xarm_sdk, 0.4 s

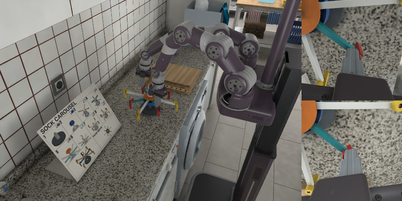R 629 -84 120, 12 2 -99, 98 18 12, 0. L 464 75 120, 1 0 -100, -96 26 -1, 0. Base. Camera 82 1124 971, 30 -75 -59, -93 -38 0
right.set_servo_cartesian([629.2, -84.5, 120.2, 173.2, -0.2, 100.3])
right.set_gripper_position(0)
left.set_servo_cartesian([464.4, 75.4, 120.3, -179.7, 0.2, -105.4])
left.set_gripper_position(0)
base.move(0.0, 0.0, 0.0)

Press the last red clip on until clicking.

right.set_servo_cartesian([610.9, -89.0, 148.1, 174.0, -0.1, 101.0])
left.set_servo_cartesian([480.6, 79.1, 148.9, -179.4, 0.2, -105.2])
base.move(0.2, 0.0, 0.0)
